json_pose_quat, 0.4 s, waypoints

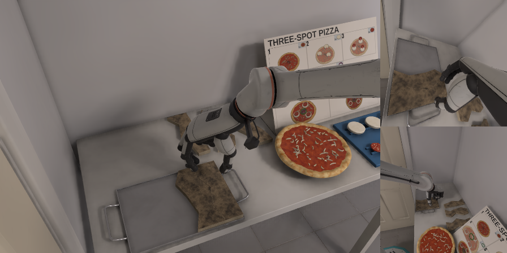R 594 -152 65, -6 -3 -100, 99 12 -6, 57, tips 21 28 176, 34 105 178, 9 108 178, -15 57 93, -30 55 85. Base. Camera 403 384 726, 31 -67 -68, -91 -41 -1
{"arm": {"position": [0.594, -0.152, 0.065], "rotation": [0.011, -0.663, -0.747, 0.033], "gripper": 0.057, "thumb": [0.021, 0.028, 0.176], "index": [0.034, 0.105, 0.178], "middle": [0.009, 0.108, 0.178], "ring": [-0.015, 0.057, 0.093], "little": [-0.030, 0.055, 0.085]}, "base": [0.000, 0.000, 0.000]}

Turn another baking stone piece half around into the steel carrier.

{"arm": {"position": [0.609, -0.228, 0.064], "rotation": [0.001, -0.812, -0.584, 0.005], "gripper": 0.054, "middle": [0.009, 0.104, 0.178], "ring": [-0.015, 0.057, 0.094]}}
